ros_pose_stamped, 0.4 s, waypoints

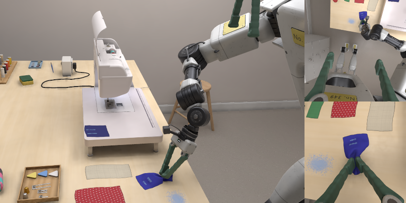R 544 -113 771, 48 13 -87, 26 -97 0, 2. L 349 -63 1327, 0 0 -100, 0 -100 0, 124. Camera 842 890 1517, -21 -89 -40, -98 20 6
right_pose: {position: {x: 0.5438, y: -0.1135, z: 0.7713}, orientation: {x: -0.958, y: -0.126, z: -0.255, w: 0.033}}
right_gripper: {position: 0.0017}
left_pose: {position: {x: 0.3490, y: -0.0634, z: 1.3274}, orientation: {x: 1.000, y: 0.000, z: 0.000, w: 0.000}}
left_gripper: {position: 0.1240}

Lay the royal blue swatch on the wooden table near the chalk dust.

right_pose: {position: {x: 0.5322, y: -0.1160, z: 0.7645}, orientation: {x: -0.958, y: -0.120, z: -0.258, w: 0.032}}
right_gripper: {position: 0.0410}
left_pose: {position: {x: 0.3490, y: -0.0636, z: 1.3277}, orientation: {x: 1.000, y: 0.000, z: 0.000, w: 0.000}}
